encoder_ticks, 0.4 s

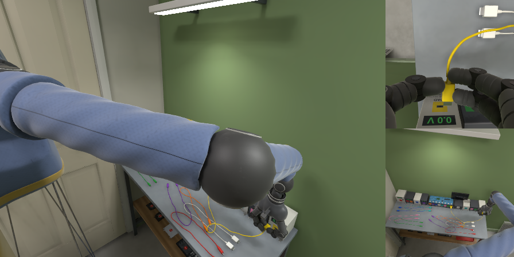R joints 78 73 -103 79 -63 4 16, 663 -749 103, 2 7 -100, 16 98 7, 6, tips 0 -18 159, 15 7 161, -15 15 160. Torso joints 889. Base. Camera 36 -882 814, 69 60 -41, 66 -75 1
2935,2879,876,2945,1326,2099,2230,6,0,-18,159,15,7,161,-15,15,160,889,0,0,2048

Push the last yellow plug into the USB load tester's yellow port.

2893,2831,870,2857,1367,2120,2174,0,0,4,145,15,-11,149,-15,-3,150,889,0,0,2048
